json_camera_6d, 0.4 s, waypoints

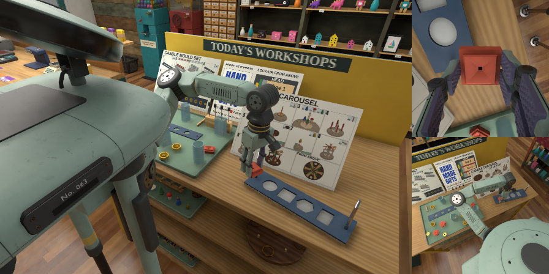R 157 97 797, 0 83 56, -85 30 -44, 48. Base. Camera 652, -2 -83 -56
{"arm": {"position": [0.157, 0.097, 0.797], "rotation": [0.529, 0.475, -0.703, -0.848, 0.301, -0.435], "gripper": 0.048}, "base": [0.000, 0.000, 0.000]}

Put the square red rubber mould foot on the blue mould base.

{"arm": {"position": [0.248, 0.141, 0.797], "rotation": [0.676, 0.408, -0.614, -0.737, 0.388, -0.553], "gripper": 0.039}, "base": [0.000, 0.000, 0.000]}
